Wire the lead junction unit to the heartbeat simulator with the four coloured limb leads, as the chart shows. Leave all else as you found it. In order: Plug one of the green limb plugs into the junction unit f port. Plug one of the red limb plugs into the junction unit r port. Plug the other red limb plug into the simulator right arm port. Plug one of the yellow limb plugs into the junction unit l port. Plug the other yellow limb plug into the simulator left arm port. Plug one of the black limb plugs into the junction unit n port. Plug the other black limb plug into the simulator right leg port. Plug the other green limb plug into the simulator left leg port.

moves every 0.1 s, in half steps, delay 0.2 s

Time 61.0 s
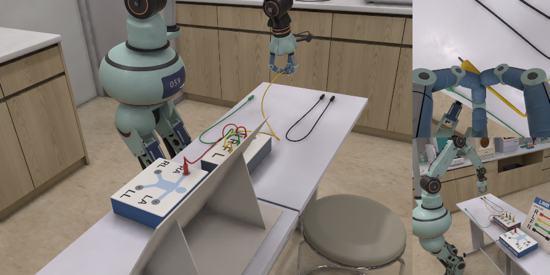C529 R559631592515598511451517415001t500491630i508502634m491502633e502502604

R425478427479496512500
R424486425481496511500
R423494423481496511500
R422498421481496511500
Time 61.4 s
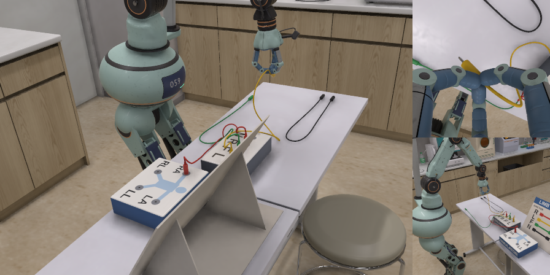C529 R543625576507600496453500412001t500491630i508502634m491502633e492494603

R427500421483498510500
R424500420483498510500
R424500420482498508500
R425500422482498508500
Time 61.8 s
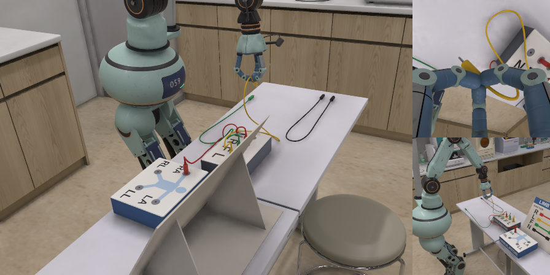C529 R527624558501599483455485412001t500491630i508502634m491502633e486492599

R425502422483496510500
R425500422483496510500
R424500420482498508500
R426500420482498508500
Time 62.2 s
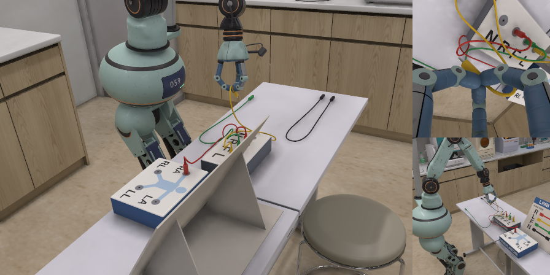C529 R510624541496596471459472413001t500491630i508502634m491502633e482491594

R429500418482498508500
R431500413481498511500
R435500411481498511500
R439500411482496508500
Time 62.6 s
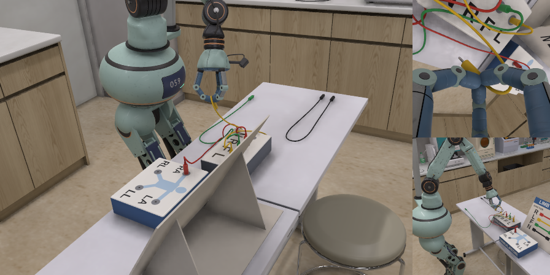C529 R494624523491591459462459417001t500491630i508502634m491502633e477492588

R444500407482496508500
R448500405482498508500
R451500402482498508500
R453500398482498508500
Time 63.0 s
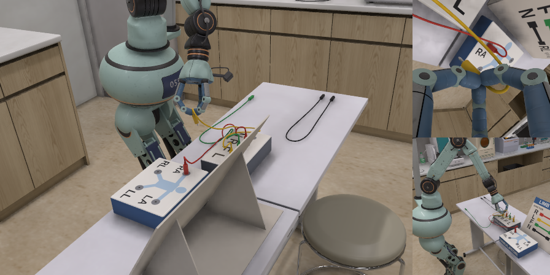C529 R482624503487584448467447422001t500491630i508502634m491502633e474496578

R457500401482498508500
R459500400482496508500
R459500396482496508500
R460504397482498508500
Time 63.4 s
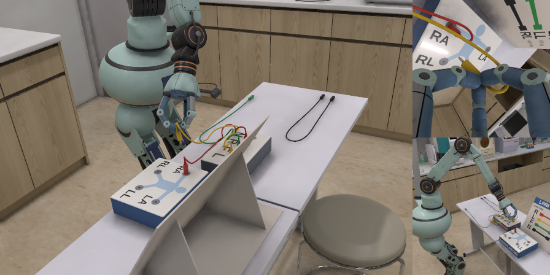C529 R472624481483576437472436429001t500491630i508502634m491502633e471503568

R462514403482498508500
R464540417485498507500
R468566435489498505500
R482574460
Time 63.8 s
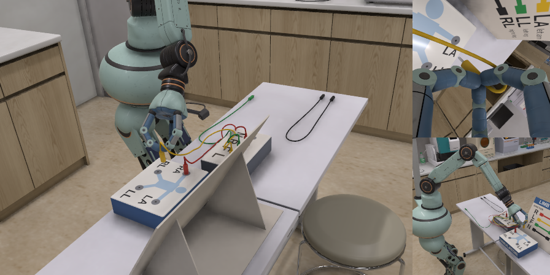C529 R463627459480567428477426437001t500491630i508502634m491502633e467514558

R488568479
R494540492
R497514499t500502499i489496493m511497493
Rt500501500i490497494m510498494
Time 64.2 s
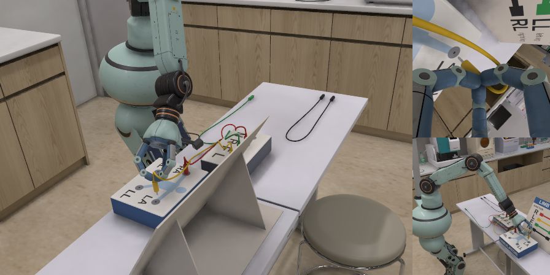C529 R459641451480565426479424439001t500491630i508502634m491502633e466529548

hold
hold
R499504498t500502499
R498508496498498501500
R497508497
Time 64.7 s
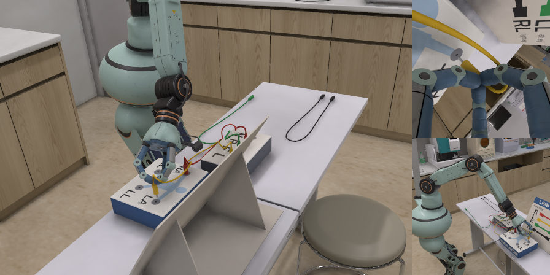C529 R459642451480564426479423439001t500491630i508502634m491502634e465530547

R497508497
R497508497
R497508497
R499506498
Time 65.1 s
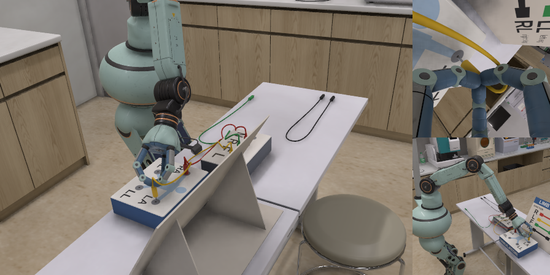C529 R459643450481564425480423440001t500491630i508502634m491502634e465532546

R500506500
hold
Ri489497493
Rt500503499i488496492m511497493
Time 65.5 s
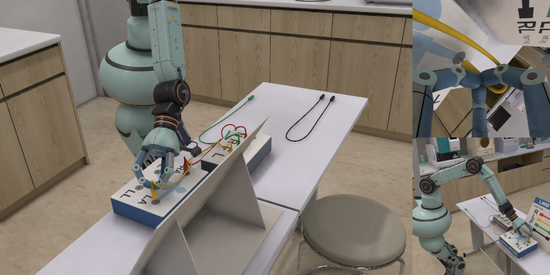C529 R458645450481564425480423440001t500491630i508502634m491502634e465533546

Rt500503498i488495491m512496491
R500504500t500504498i487495491m513496491
R500508500
R501512502
R501518502
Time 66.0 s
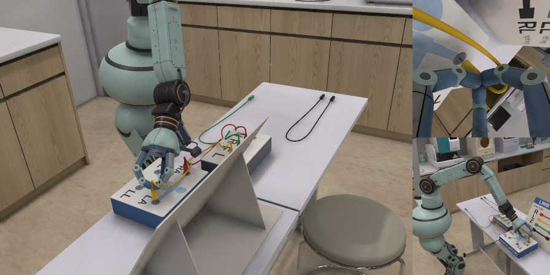C529 R458645450481563425480423440001t500491630i508502634m491502634e465533546

R501520502
R501522502
R501524502
hold
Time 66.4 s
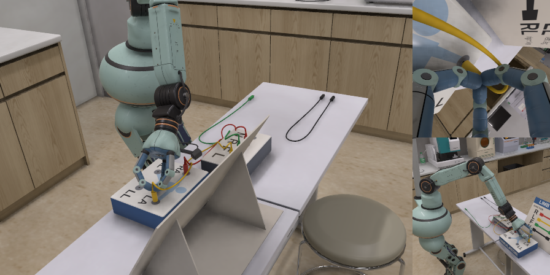C529 R459647450480563425480422440001t500492630i508503634m491503634e465535545

hold
hold
R500504500t500501498i488494491m512495492
R499496498t500497500i496499495m504499495
R500490500t500492502i505504498m496504498
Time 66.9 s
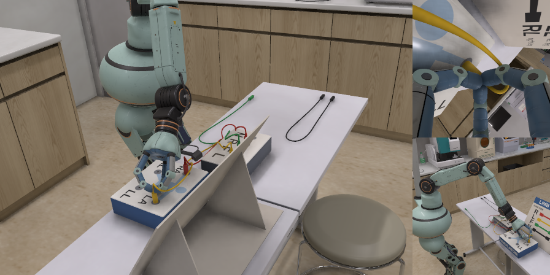C529 R459648451480563425480422440001t500493630i508503634m491504634e465536545

R502484505t500491503i508507499m493506499
R505476515t500493502i508507500m492507500
R506468523m495504501
R511450533500502500500i502501500
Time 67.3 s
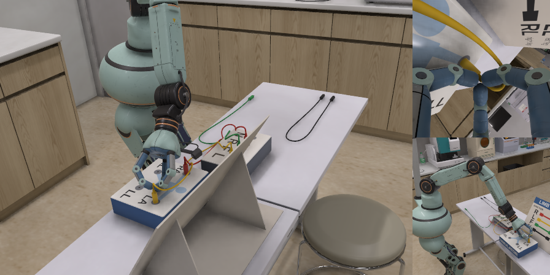C529 R459646451481564425480423440010t500486632i511505632m489506632e465534546

R517432543500504500500
R531432554504506498500
R545442565505506498500
R559468572510508498500
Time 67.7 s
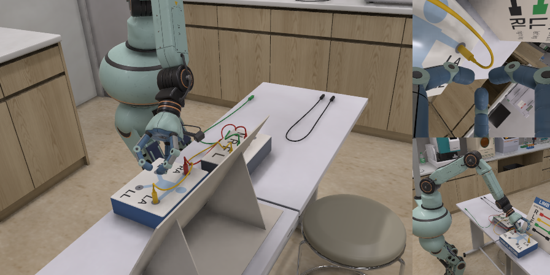C529 R461635458480563425479423440020t500482633i516509633m484509633e467523552

R571490573512510497500
R575498573514510496500m500499500
R576498575515510495500
R575498578515510495500
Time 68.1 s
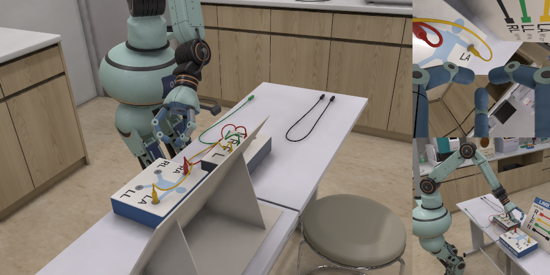C529 R473627473477568430474427437020t500482633i516509633m484509633e474512562

R574500576514510496500
R574500576514510496500
R576500575515510495500
R576500575515508495500
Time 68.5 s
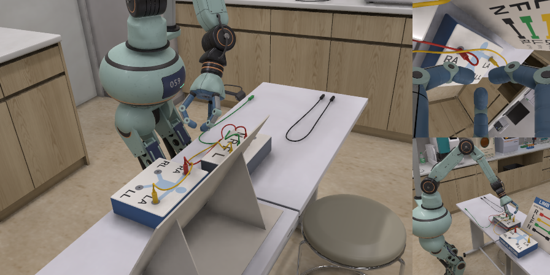C529 R489627490475575439467434432020t500482633i516509633m484509633e482507571

R576500575515508495500
R574500576515508495500
R574504576517508494500
R574506574518506492500
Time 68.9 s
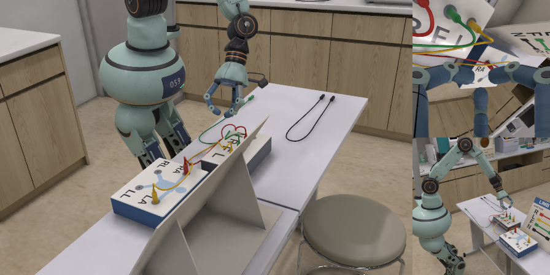C529 R506627507474582449460443428020t500482633i516509633m484509633e489505579

R574508574518506492500
R574508576519504489500
R572512575521504488500
R571514573523502487500
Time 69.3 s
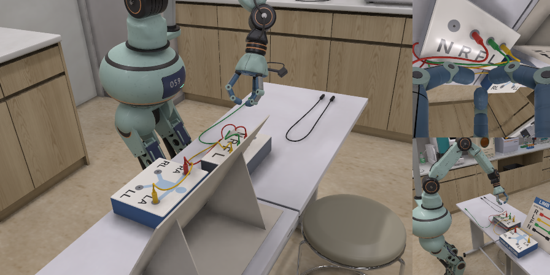C529 R521628524476589461454454424020t500482633i516509633m484509633e495505586

R571516573523500487500
R572516575524500485500
R571518573526500484500
R570520571526500484500
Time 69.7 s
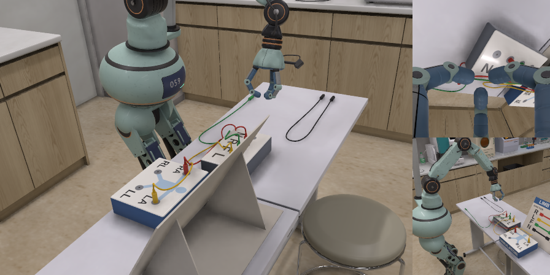C529 R537631541483595475450470419020t500482633i516509633m484509633e500506590

R572522575526500484500
R571520573525500482500
R568520572525500482500
R571522573525498482500
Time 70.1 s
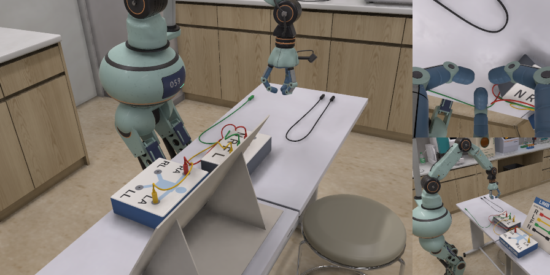C529 R553635559494600493447491415020t500482633i516509633m484509633e505509593

R571522573526498484500
R571520573526500484500
R571520573527500481500
R572522575527500481500
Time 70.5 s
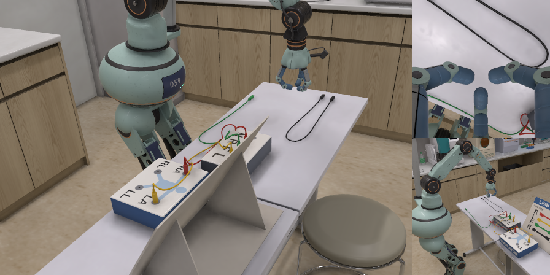C529 R570640577506599513448515416020t500482633i516509633m484509633e512516595

R571522573525500482500
R569522574525500482500
R569526574525500482500
R565538569524498485500
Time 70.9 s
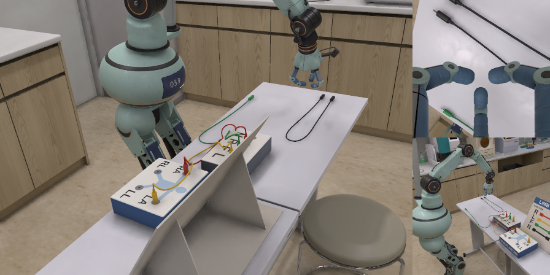C529 R583643592517594529451533419020t500482633i516509633m484509633e516522597

R556552565520500486500
R538560549513500490500
R520556528
R508536514
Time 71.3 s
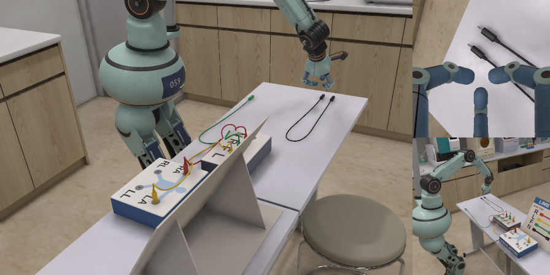C529 R597651609526586544456551426020t500482633i516509633m484509633e524535599

hold
hold
hold
R496522506502502499500
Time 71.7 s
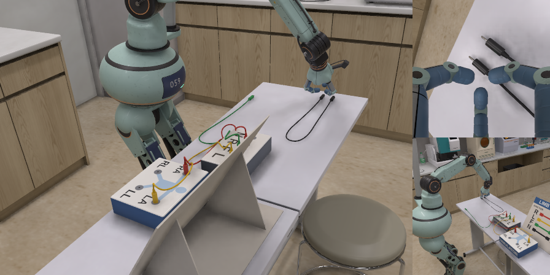C529 R600659613527584546457554427020t500482633i516509633m484509633e527542600

R493540514
R496542515502502499500
R500530509
R502522504
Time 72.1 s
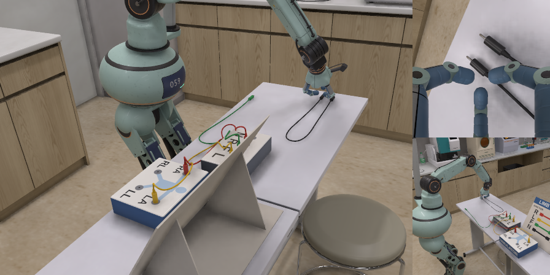C529 R599663614528584547457555428020t500482633i516509633m484509633e528545601

R501514502t500505500i496498500m505498500
R500508500
R500508500i496498500
R500510500t500499500i495498500m505498500
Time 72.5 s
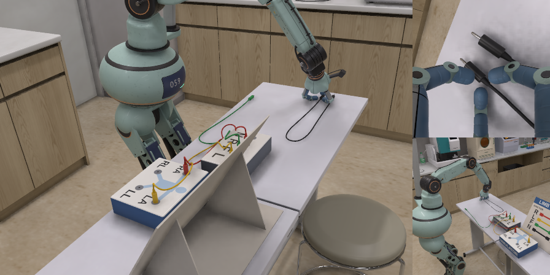C529 R599668615529584547457555429016t500485633i515508633m486508633e529549601

Rt500499500i496498500m504498500
Ri496498500m504498500
Rt500499501i500501500m505498500
R501504502t500501500i498500499m502500499
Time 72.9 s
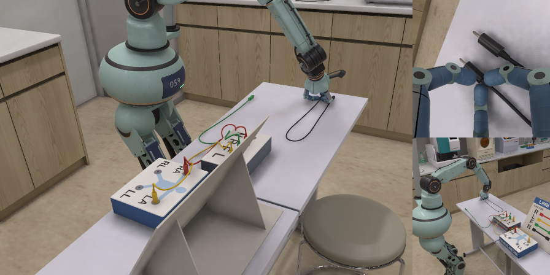C529 R599669615529583547457555429009t500484632i511506633m490505633e529549601

R501498502t500504498i494498496m505498496
R500490500
R499480498
R498468495t500502499i494498496m506498496
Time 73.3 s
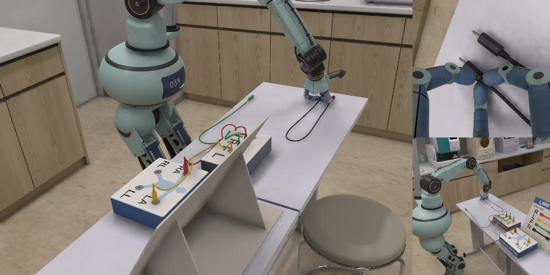C529 R599669615529584547456555429008t500485632i510505633m492504633e529549601

R497462493t500502500i493497496m507497496
R492462488t500503499i492497495m508497495
R489464485t500503499
R494478492t500504498i490496493m510496493
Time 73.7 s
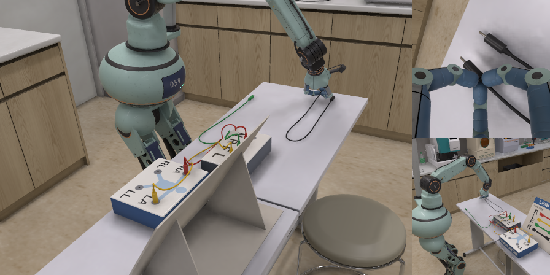C529 R599662614529583547456555429005t500487630i509504632m492503632e527543601

R499494498
Rt500503499i489495493
R500500500t500502500m511497493
R497496497498500501500
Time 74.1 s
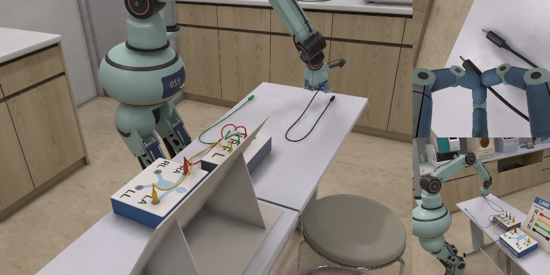C529 R597657612529583547456555429002t500490629i509503632m492502633e526539600

R484482479490502507500
R469466461482504515500t500503499m512496492
R457456449478504519500i489496492
R452452443475504522500
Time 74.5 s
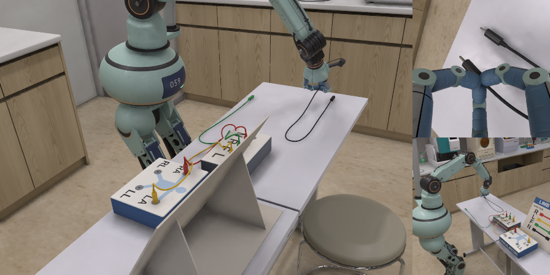C529 R596656610527586544455552427002t500491630i509502633m492502633e525536600

R449452437473504523500i488496492
R449456437471504524500
R449462436471504524500
R448466434471506524500
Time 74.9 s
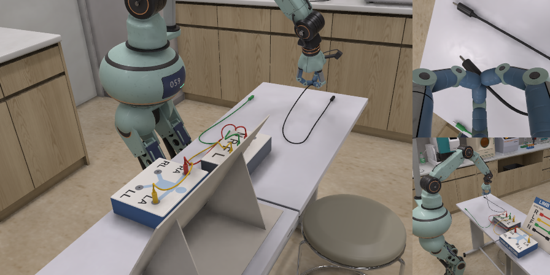C529 R586646598515595527446531421002t500491630i509502633m492502633e519524600

R445472433471506524500
R444478431472504526500
R444486431472504526500
R443492427471504524500
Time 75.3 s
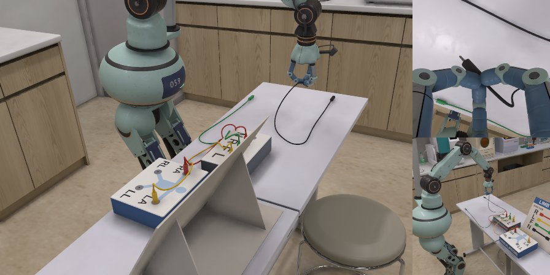C529 R574639583499600506440505420001t500491630i509502633m492502633e514517600

R441498428471504524500
R438500427471506524500
R439502425471506524500
R440502426471504524500
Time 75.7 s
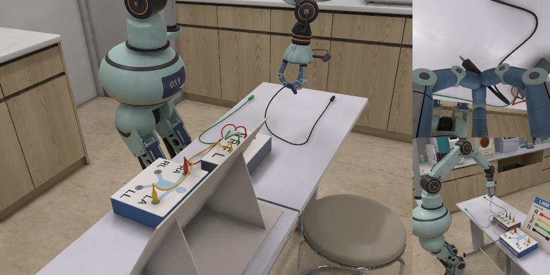C529 R561636567482598487439479424001t500491630i509502633m492502633e513516598

R441502428471504524500
R440502426471504524500
R438504423471504524500
R439504425471504524500
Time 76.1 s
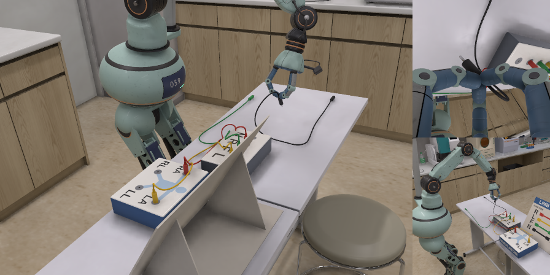C529 R547636550465588469442454433001t500491630i509502633m492502633e513519595

R439506425471506524500
R441510428472504521500
R451524441481502515500
R466532459489502509500
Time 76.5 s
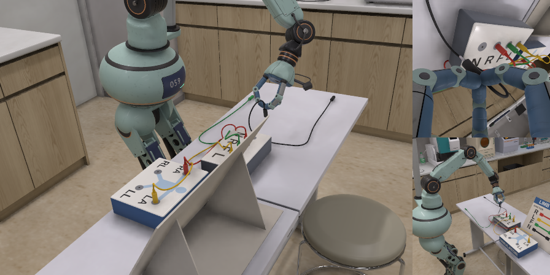C529 R534637533450573453450432447001t500491630i509502633m492502633e515526589

R481522478
R493508494
hold
R500502500
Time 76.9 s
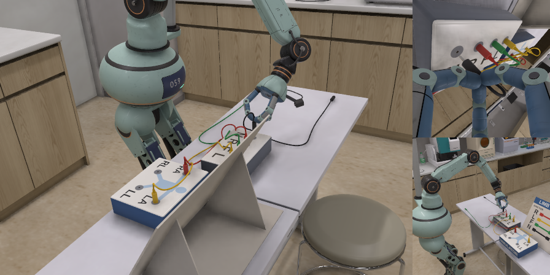C529 R526641523444564448454424455001t500491630i509502633m492502633e515532584

hold
R499504498499500498500
R497508499500500496500
R496510500
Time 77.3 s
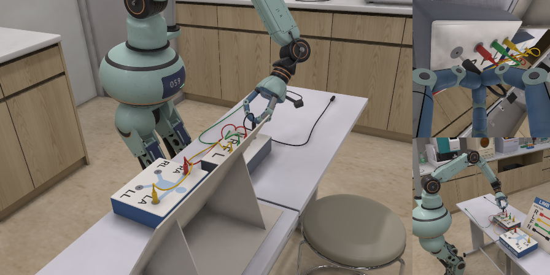C529 R526641523444564448454423455001t500491630i509502633m492502633e515533584

R496508500
R495508498
R495508498
R497508499
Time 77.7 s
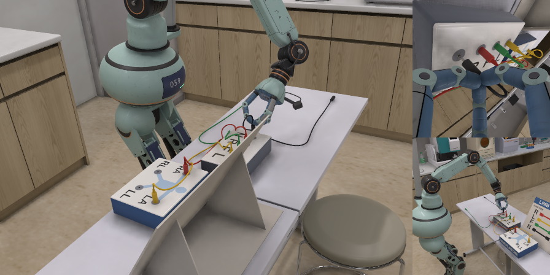C529 R525643523445565448453424455001t500491630i509502633m492502633e515533583

R500506500
hold
hold
R501508502
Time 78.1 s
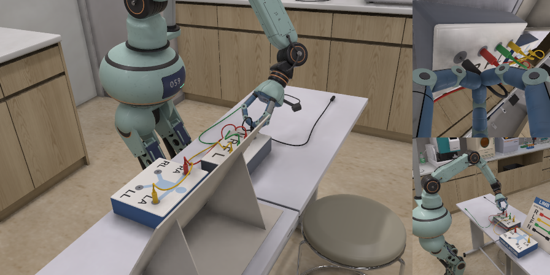C529 R524645522445565448453424455001t500491630i509502633m492502633e515534583

R503512501
R503516501
R501518502
R500520500
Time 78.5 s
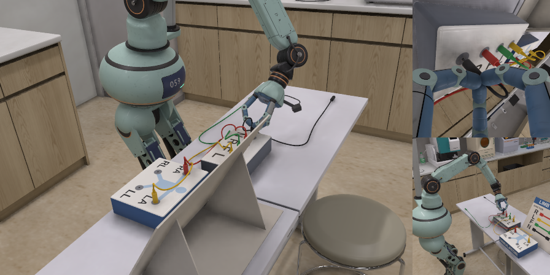C529 R525646522445565448453424455001t500492630i509503633m492502633e516535583

R500522500t500502499
hold
hold
hold
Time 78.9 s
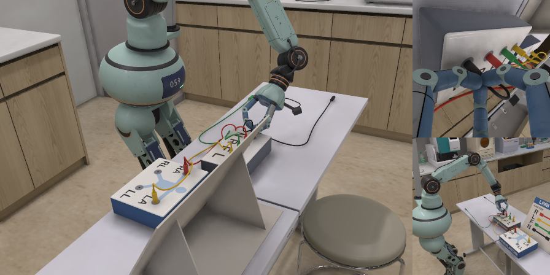C529 R525648523445565447453424455002t500493629i509504633m492504633e516537583

R497504499t500500499i490494493m510494493
R497494499t500496501i496498496m503498496
R500490500t500491503i504503499m495504499
R503484503t500491503i507506500m493506500
R511476510i508507500m492507500
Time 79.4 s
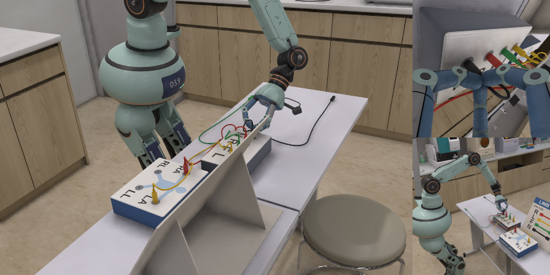C529 R525648523445565448453424454002t500491630i509503633m492503633e516536583

R519470518i505504501m495504501
R535460533505500496500
R548454548510498493500
R561462560517496488500
